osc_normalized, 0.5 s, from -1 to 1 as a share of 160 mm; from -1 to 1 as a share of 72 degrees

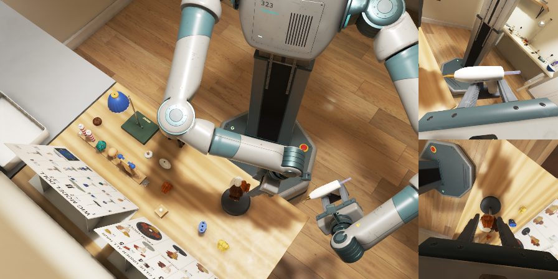R 480 38 179, 1 -34 -94, 100 0 1, 52. L 415 282 194, -83 -19 -52, -50 66 56, 47. Base. Camera 978 92 1423, -44 -18 -88, -32 95 -3

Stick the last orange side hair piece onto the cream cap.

[0.096, -0.647, 0.192, 0.076, -0.071, -0.389, 0.19, 0.006, -0.434, 0.023, 0.024, 0.017, 0.001, 0.29, 0.000, 0.000, 0.000]
